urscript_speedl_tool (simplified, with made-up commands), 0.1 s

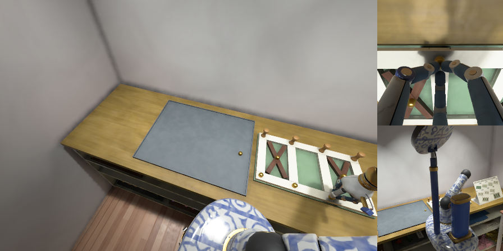R 631 713 197, -1 100 0, -65 -1 76, 5, tips 0 -9 147, 9 5 147, -10 6 147. Base. Camera 777, 0 78 63, 100 0 0

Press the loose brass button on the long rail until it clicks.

speedl(in_tool([0.001, -0.001, 0.021, 0.00, 0.00, 0.00]), a=5)
rq_move(255)
set_thumb([0.000, 0.015, 0.000])
set_index([-0.014, -0.012, 0.001])
set_middle([0.011, -0.006, 0.000])
set_base([0.000, 0.000, 0.00])
